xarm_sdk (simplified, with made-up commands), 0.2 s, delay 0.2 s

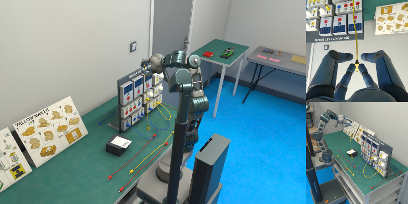R 386 -173 590, 87 -12 -47, 43 65 63, 28, tips 0 -28 157, 28 0 158, 0 18 159, -18 0 159. Base. Camera -444 914 1214, 49 -69 -53, -80 -60 4
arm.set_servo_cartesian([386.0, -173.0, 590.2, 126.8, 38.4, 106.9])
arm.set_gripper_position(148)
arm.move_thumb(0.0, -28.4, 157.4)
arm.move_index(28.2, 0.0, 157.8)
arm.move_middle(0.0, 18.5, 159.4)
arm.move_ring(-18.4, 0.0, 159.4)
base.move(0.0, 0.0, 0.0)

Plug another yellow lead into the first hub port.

arm.set_servo_cartesian([346.5, -265.8, 565.2, 130.7, 37.2, 98.9])
arm.set_gripper_position(69)
arm.move_thumb(0.0, -28.2, 157.5)
arm.move_index(28.5, 0.0, 158.4)
arm.move_middle(0.0, 2.0, 151.6)
arm.move_ring(-3.2, 0.0, 152.5)
base.move(-0.1, 0.0, 0.0)
